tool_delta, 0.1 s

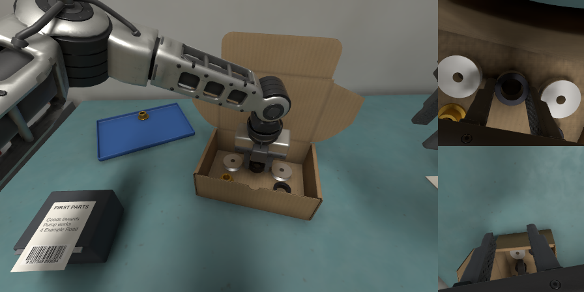R 315 184 242, 5 99 17, -24 17 -95, 41. L 96 382 350, 4 99 17, 97 0 -24, 39. Base. Head 12 42. Camera 406, 0 67 74, 100 0 0

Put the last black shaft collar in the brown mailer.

R500500499 L499498507500500500463 B500500500
